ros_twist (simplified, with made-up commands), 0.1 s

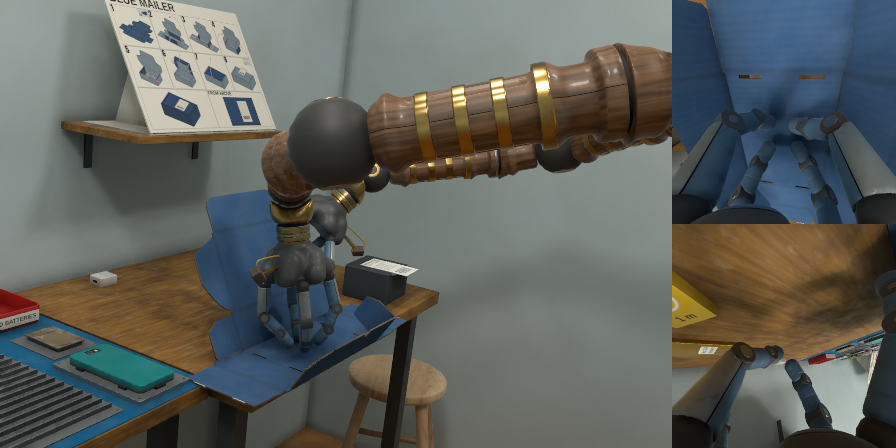R 910 -173 882, 45 55 -71, 2 78 62, 10, tips 0 -14 179, 139 0 161, 0 15 179, -139 0 161. L 697 58 825, -16 -5 -98, 72 67 -16, 33, tips 0 23 179, 29 0 179, 1 -30 179, -29 -1 180. Base. Camera 78 1113 1309, 47 -86 -21, -86 -50 11

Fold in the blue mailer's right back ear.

right_twist: {linear: {x: -0.074, y: -0.044, z: 0.005}, angular: {x: -0.16, y: 0.16, z: -0.60}}
right_gripper: {position: 0.010}
right_thumb: {thumb_x: 0.000, thumb_y: 0.000, thumb_z: 0.000}
right_index: {index_x: 0.000, index_y: 0.000, index_z: 0.000}
right_middle: {middle_x: 0.000, middle_y: 0.000, middle_z: 0.000}
right_ring: {ring_x: 0.000, ring_y: 0.000, ring_z: 0.000}
left_twist: {linear: {x: 0.000, y: 0.000, z: 0.000}, angular: {x: 0.00, y: 0.00, z: 0.00}}
left_gripper: {position: 0.044}
left_thumb: {thumb_x: 0.000, thumb_y: 0.028, thumb_z: -0.026}
left_index: {index_x: 0.000, index_y: 0.000, index_z: 0.000}
left_middle: {middle_x: 0.000, middle_y: 0.000, middle_z: 0.000}
left_ring: {ring_x: 0.005, ring_y: 0.004, ring_z: -0.019}
cmd_vel: {linear: {x: 0.000, y: 0.000}, angular: {z: 0.00}}
